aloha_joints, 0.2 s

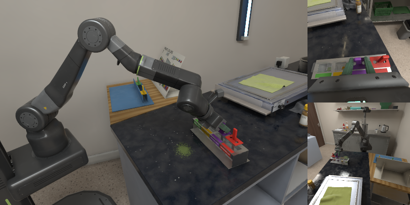R joints 45 55 59 35 30 130, 603 -530 910, 65 -24 -72, -35 -94 0, 32. Torso joints 427. Base. Camera 4 -862 1366, 55 70 -45, 76 -64 -8
[0.788, 0.953, 1.028, 0.617, 0.526, 2.277, 0.29, 0.427, 0.000, 0.000, 0.000]

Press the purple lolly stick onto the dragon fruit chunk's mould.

[0.787, 0.952, 1.030, 0.618, 0.524, 2.275, 0.33, 0.427, 0.000, 0.000, 0.000]
